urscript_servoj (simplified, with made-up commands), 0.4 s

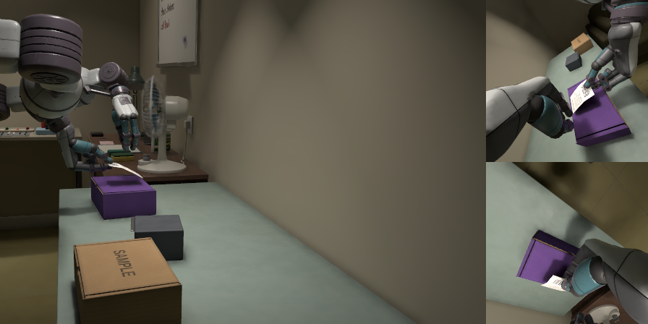R joints 117 19 -108 111 45 -72 -66, 725 87 147, 95 -3 -31, -29 24 -93, 0, tips 21 51 153, 25 67 155, 9 55 80. L joints 88 40 -52 83 92 -77 -51, 810 178 187, 8 -2 -100, -14 99 -3, 7, tips 21 -45 153, 30 -72 155, 6 -72 155. Torso joints 445. Base. Camera 434 -1321 416, 47 86 -18, 88 -47 4
right: servoj([2.0367, 0.3373, -1.8779, 1.9370, 0.7899, -1.2507, -1.1442])
right: rq_move(255)
right: set_thumb([0.021, 0.051, 0.153])
right: set_index([0.025, 0.067, 0.155])
right: set_middle([0.009, 0.055, 0.080])
left: servoj([1.5425, 0.7059, -0.9002, 1.4557, 1.6140, -1.3427, -0.8834])
left: rq_move(241)
left: set_thumb([0.021, -0.045, 0.153])
left: set_index([0.030, -0.072, 0.155])
left: set_middle([0.006, -0.072, 0.155])
set_torso([0.445])
set_base([0.000, 0.000, 0.0000])

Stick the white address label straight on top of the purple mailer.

right: servoj([2.0355, 0.3359, -1.8768, 1.9356, 0.7879, -1.2463, -1.1465])
right: rq_move(254)
right: set_thumb([0.023, 0.055, 0.152])
right: set_index([0.025, 0.063, 0.154])
right: set_middle([0.009, 0.056, 0.079])
left: servoj([1.5412, 0.7054, -0.8999, 1.4555, 1.6143, -1.3414, -0.8840])
left: set_thumb([0.021, -0.044, 0.154])
left: set_index([0.030, -0.071, 0.155])
